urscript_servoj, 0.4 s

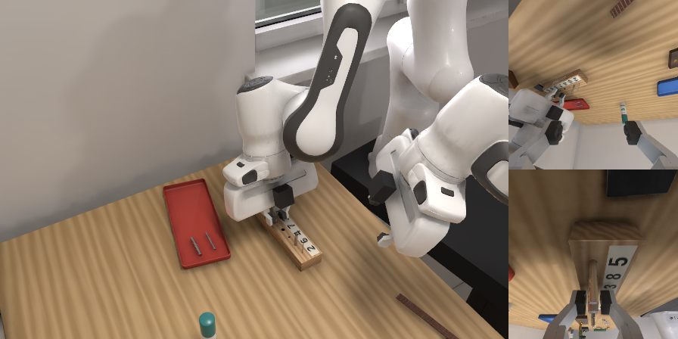R joints -28 6 26 153 38 26 -120, 470 -358 847, 4 31 -95, -99 12 0, 16. L joints 39 12 15 125 -14 21 28, 429 -150 992, 27 -30 -91, 62 78 -7, 72. Camera 913 140 1554, -46 -60 -66, -79 61 0
servoj([-0.4819, 0.0960, 0.4462, 2.6625, 0.6671, 0.4563, -2.0947]) # right
rq_move(204) # right
servoj([0.6784, 0.2014, 0.2608, 2.1820, -0.2459, 0.3595, 0.4813]) # left
rq_move(26) # left

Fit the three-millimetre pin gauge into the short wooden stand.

servoj([-0.4814, 0.0978, 0.4467, 2.6630, 0.6693, 0.4527, -2.0963]) # right
rq_move(255) # right
